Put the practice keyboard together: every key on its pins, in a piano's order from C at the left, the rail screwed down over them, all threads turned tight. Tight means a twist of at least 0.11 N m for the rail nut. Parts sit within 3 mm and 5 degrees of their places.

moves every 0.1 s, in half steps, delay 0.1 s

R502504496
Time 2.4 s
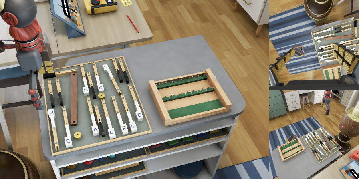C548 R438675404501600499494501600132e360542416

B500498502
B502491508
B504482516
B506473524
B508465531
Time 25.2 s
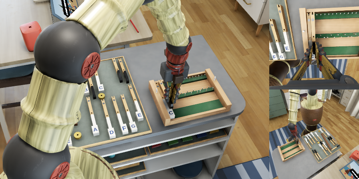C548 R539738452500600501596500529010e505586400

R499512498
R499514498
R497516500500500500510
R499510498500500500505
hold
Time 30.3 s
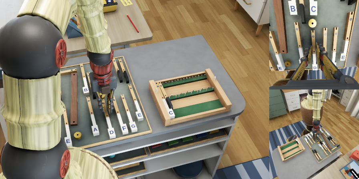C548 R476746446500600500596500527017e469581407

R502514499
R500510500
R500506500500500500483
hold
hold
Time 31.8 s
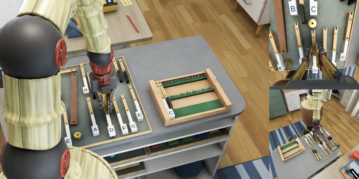C548 R476740446500600500596499527012e468575402

R552424514
R583450527498500501500
R606480535
R616500538500498500500
R616502538
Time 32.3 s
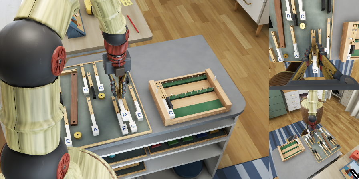C548 R495726452499600500596501527012e480571399

R614500536
R613500535
R612502536
R609504535
R593514530
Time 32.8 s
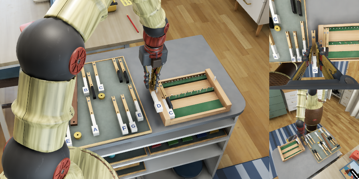C548 R526726462499600500596501528012e496580402

R567530521
R537542511
R513544505
R500532500502500499500
hold
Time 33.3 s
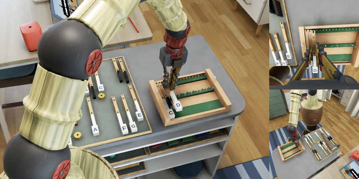C548 R539736467500600500596500528012e502590406

R499502498
hold
hold
hold
hold
R496498498
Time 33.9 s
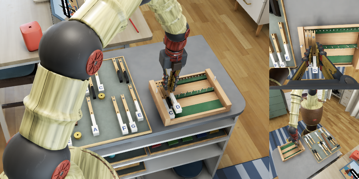C548 R539736467500600500596500528012e503590406

hold
hold
hold
R499504498500498500500
R499508498
R497512500
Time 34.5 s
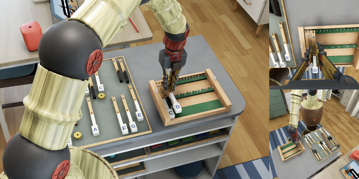C548 R539737467500600500596500529012e503590406

R497512500
R498512497
R498512497
R498510497
R499510498
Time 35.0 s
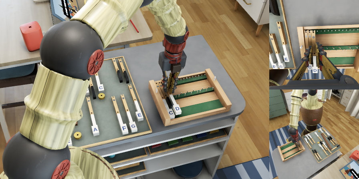C548 R539739467500600500596500529012e503592407

R499512498
R499514498500500500510
R499510498500500500505
hold
hold
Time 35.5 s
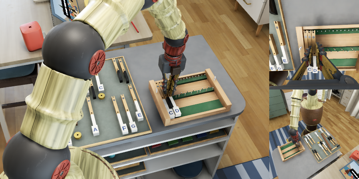C548 R539742467500600500596501529012e504594408

hold
hold
hold
hold
R497482500
R494462499
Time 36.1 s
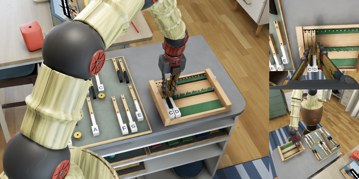C548 R539741467499600500596501529017e503593408

R473442500502500499500
R444438501
R410456505
R386486505
R375504503
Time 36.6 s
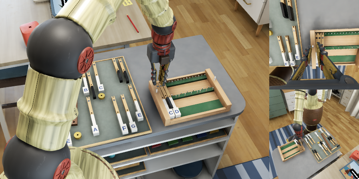C548 R521729468500600501596499529017e492582405

R376502505
R376500505498502501500
R375500503
R374500506
R376500505
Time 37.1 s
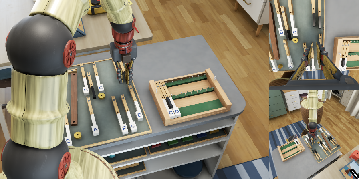C548 R484730470501600500596499528017e473578408

R380506504
R390512505
R419534504
R452552502
R480558500
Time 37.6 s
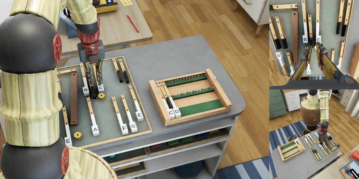C548 R462737471501600500596499528017e459582412

R497546500
R502526496
hold
R500500497
hold
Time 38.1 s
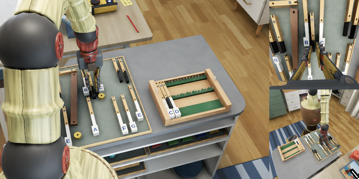C548 R462742471500600500596500528017e459586414

hold
hold
R504502499
hold
R503502498
hold
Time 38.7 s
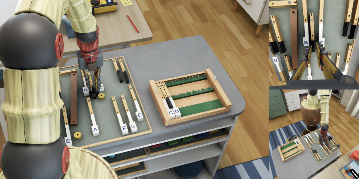C548 R462742471500600500596500528017e459586414

hold
R499508498
R494514499
R496518498
R499516498
R502510499
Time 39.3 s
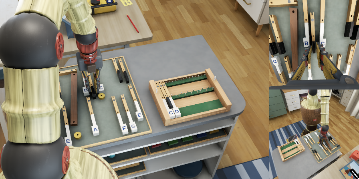C548 R461745471500600500596500528017e459588416

R502506499502500499483
hold
R500502497500500500500
hold
hold
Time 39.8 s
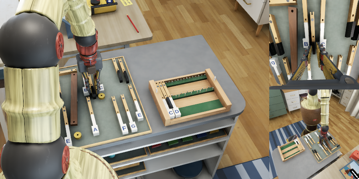C548 R461746472500600500596500528014e459589416

hold
hold
hold
R500498497
R500482497
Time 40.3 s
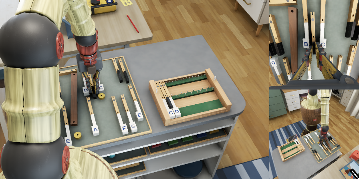C548 R461746472500600500596500528010e459589416

R502460499
R504428499
R512408496
R546416489
R585442481
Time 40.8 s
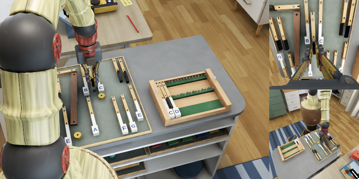C548 R463729471501600501596499528010e461575407

R614474478
R625494475
R626502474
R625500475
R623500473
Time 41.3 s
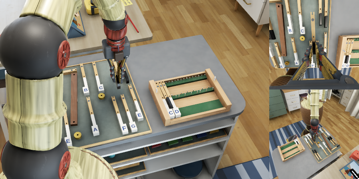C548 R494724465499600500596501528010e478573402

R623502473
R623502473
R625502475
R623500476
R616504476
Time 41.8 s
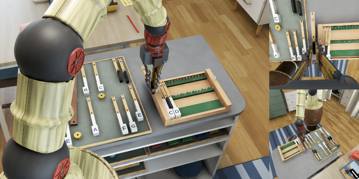C548 R531724457499600500596501528010e496576398

R592520481
R563538485
R533546491500500497500
R510542497
R499526498
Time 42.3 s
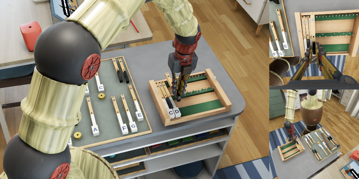C548 R546733454500600500596500528010e506585399

hold
hold
hold
hold
hold
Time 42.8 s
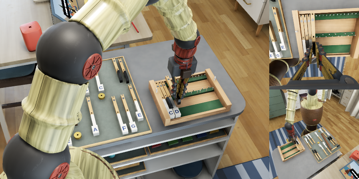C548 R546734454500600500596500528010e506585399

R496500498
hold
hold
R497500500
hold
R499504498
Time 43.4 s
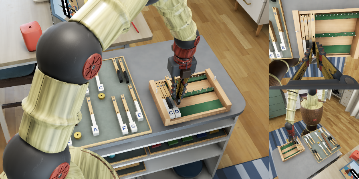C548 R546734454500600500596500528010e506585399

R499508498
R499510498
R499512498500498500500
R498512497
R498512497
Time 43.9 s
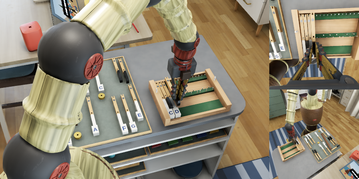C548 R546736454500600500596500529010e507587400

R499510498
R499510498
R496510498500502500500
R496512498
R499514498
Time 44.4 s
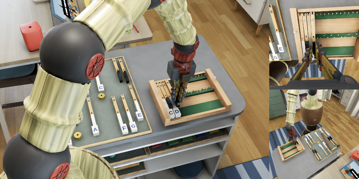C548 R546739454500600500596500528010e507589401

R499516498
R499512498500500500510
R499506498502500499505
hold
R498500497
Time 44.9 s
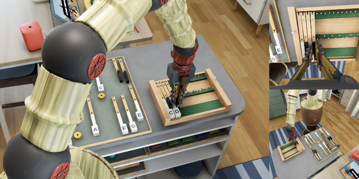C548 R546742454500600500596500528010e508591402

hold
hold
hold
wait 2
R497480500
R491458501500500500506
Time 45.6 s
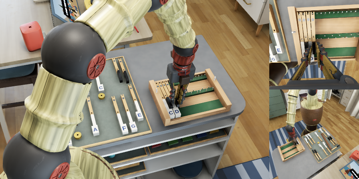C548 R546741454500600500596500528015e508590401

R463444509
R427448515
R397466527
R378490533
R372504535
